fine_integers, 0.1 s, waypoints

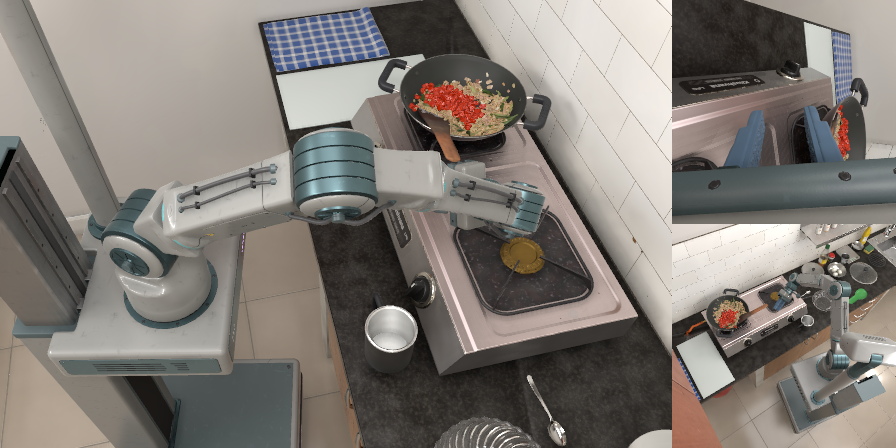R 543 170 236, -42 71 -57, -9 59 80, 36. Base. Camera 353 -588 1100, 0 61 -79, 100 -1 -1
54300,17039,23602,3820,-24842,-12306,3581,0,0,0

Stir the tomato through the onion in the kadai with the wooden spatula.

55322,17735,24131,2522,-24727,-13647,3580,9,0,-7
